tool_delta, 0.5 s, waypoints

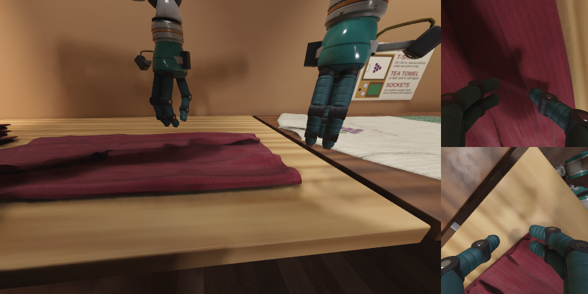R 169 71 236, 0 100 0, -60 -1 -80, 37, tips 0 -27 145, 12 26 147, -12 26 147. L -104 66 353, 0 100 2, 29 -1 96, 37, tips 0 28 145, 12 -26 147, -12 -27 146. Base. Head 15 22. Camera 152, 0 37 93, 100 0 0

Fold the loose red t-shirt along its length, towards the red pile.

R474511504496498548499t500500500i500500500m500500500 L411574505505501567499t500500500i500500500m500500500 B500500500
